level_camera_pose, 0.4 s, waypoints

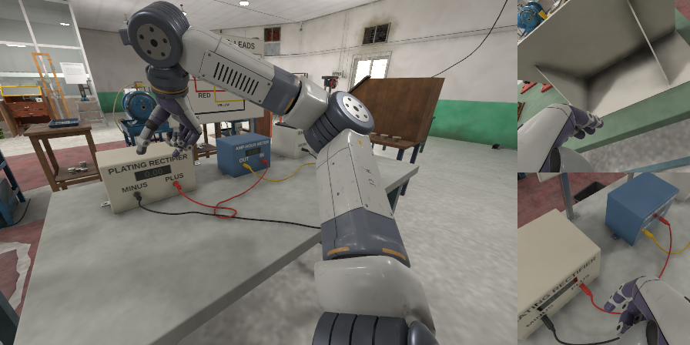R -209 133 427, -52 85 -12, 41 37 84, 47, tips 15 4 123, 15 89 124, 6 43 74, -10 40 66, -21 40 59. L -494 159 -229, 0 100 0, 82 0 -57, 96, tips 15 12 123, 21 -106 124, 4 -106 125, -13 -107 122, -28 -104 102. Head -55 23. Camera 305, 0 39 92, 100 0 0
R448533357448585488541537584047t500500500i500500500m500500500r500500500l500500500 L377540193500600500582500443096t500500500i500500500m500500500r500500500l500500500 E500500

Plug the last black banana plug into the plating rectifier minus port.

done
